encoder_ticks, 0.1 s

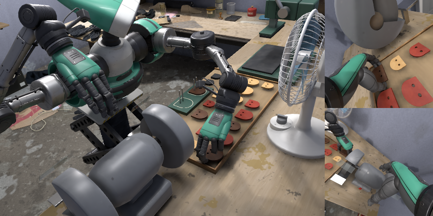R joints 144 78 -77 109 -84 105 -149, 421 -347 290, -1 0 -100, 100 0 -1, 96, tips 15 -12 123, 21 106 124, 4 106 125, -13 107 122, -28 104 102. L joints 109 5 -91 53 122 -64 -47, 594 -120 28, -1 -2 -100, 0 100 -2, 55, tips 15 -12 124, 24 -82 125, 6 -82 125, -10 -40 64, -21 -39 57. Torso joints 154. Base. Camera 919 -663 637, -56 61 -57, 78 62 -11
3690,2938,1172,3284,1094,3247,356,96,15,-12,123,21,106,124,4,106,125,-13,107,122,-28,104,102,3289,2101,1008,2655,3435,1315,1510,55,15,-12,124,24,-82,125,6,-82,125,-10,-40,64,-21,-39,57,154,0,0,2048

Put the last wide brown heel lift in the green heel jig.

3690,2938,1172,3284,1094,3247,356,96,15,-12,123,21,106,124,4,106,125,-13,107,122,-28,104,102,3293,2101,1011,2654,3435,1310,1513,40,16,-26,123,23,-74,125,6,-75,124,-10,-40,61,-21,-39,56,154,0,0,2048
